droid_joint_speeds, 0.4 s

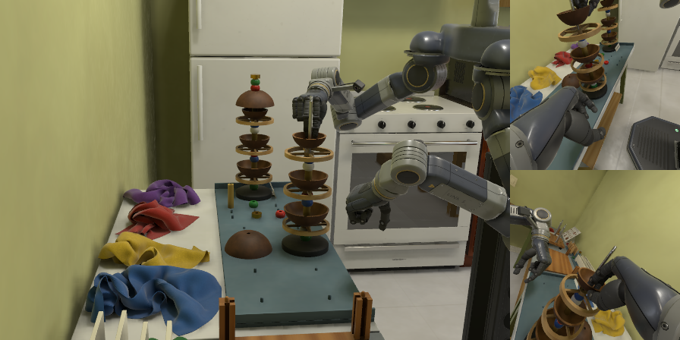R joints 44 61 -70 112 77 -48 -4, 457 22 301, 19 51 -84, 43 72 54, 0, tips 16 38 123, 25 51 125, 6 54 125, -10 43 56, -22 42 51. L joints 85 37 -71 108 81 -97 -22, 354 217 140, -29 -31 -91, -72 70 0, 19, tips 15 -23 125, 16 -71 125, 6 -43 74, -10 -40 66, -22 -39 60. Torso joints 621. Base. Camera 747 1347 601, -11 -95 -28, -99 11 1

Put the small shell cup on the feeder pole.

[0.02, -0.06, -0.05, -0.01, -0.03, 0.03, -0.05, 0.99, -0.006, -0.042, 0.015, 0.006, 0.023, 0.008, 0.002, 0.021, 0.010, 0.000, 0.000, 0.000, 0.000, 0.000, 0.000, 0.00, 0.00, 0.00, 0.00, 0.00, 0.00, 0.00, 0.80, 0.000, 0.000, 0.000, 0.000, 0.000, 0.000, 0.000, 0.000, 0.000, 0.000, 0.000, 0.000, 0.000, 0.000, 0.000, 0.000, 0.000, 0.000, 0.000]
